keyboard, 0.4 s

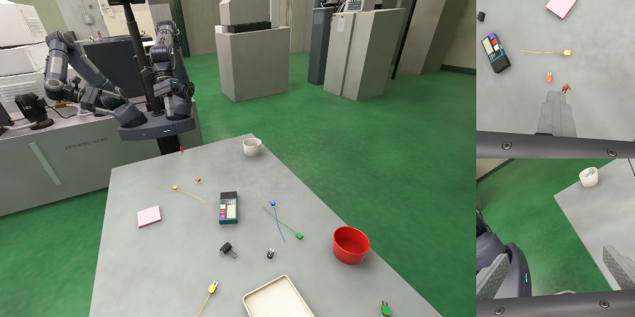R -596 315 1009, 86 45 25, 10 33 -94, 110. L -296 318 853, 6 89 -46, -80 32 51, 0. Base. Camera 601, -4 54 84, 100 8 0

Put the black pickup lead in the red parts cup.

R> w1 L> w1 B -4 38 -0.8
